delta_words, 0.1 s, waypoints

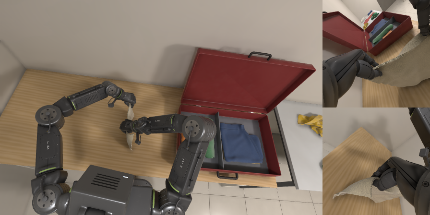R -91 929 305, -7 100 2, -95 -7 31, 0, tips 11 30 103, 17 38 104, 3 40 106, -11 39 103, -23 40 92. L -75 933 471, 5 100 0, -100 5 -4, 0, tips 13 -32 105, 19 -44 106, 2 -40 105, -11 -38 103, -23 -40 91. Base. Camera 1965, 11 89 45, 99 -12 0

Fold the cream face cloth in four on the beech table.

R right 20 down 15 cw 1t505528486i498485492m501490493r500500500l500501500 L right 19 down 15 tipright 2t504465480i497521490m503508495r500499500 B500500500
